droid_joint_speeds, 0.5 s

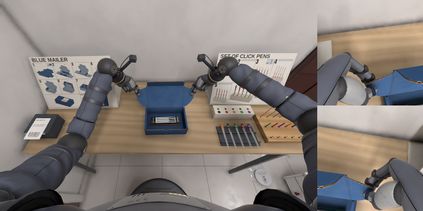R joints 59 45 -66 88 71 -67 62, 580 -178 148, -31 48 -82, 88 -17 -43, 0, tips 15 41 124, 23 52 125, 7 53 125, -10 43 56, -22 42 51. L joints 35 14 -21 90 35 -94 51, 577 105 148, -29 -50 -82, -88 -19 43, 0, tips 15 -38 123, 22 -50 124, 6 -51 124, -10 -43 56, -22 -42 50. Torso joints 770. Base. Head 0 54. Camera 123 0 671, 58 0 -81, 0 -100 0

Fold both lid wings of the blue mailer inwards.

[0.09, -0.04, -0.15, 0.32, -0.48, -0.37, 0.97, 1.00, 0.000, 0.000, 0.000, 0.000, 0.000, 0.000, 0.000, -0.002, -0.001, 0.000, 0.000, 0.000, 0.000, 0.000, 0.000, 0.01, -0.03, -0.25, 0.24, -0.45, -0.28, 0.73, 1.00, 0.000, 0.000, 0.000, 0.000, 0.000, 0.000, -0.001, 0.002, -0.001, 0.000, 0.000, 0.000, 0.000, 0.000, 0.000, 0.000, 0.000, 0.000, 0.000, 0.00, 0.00]
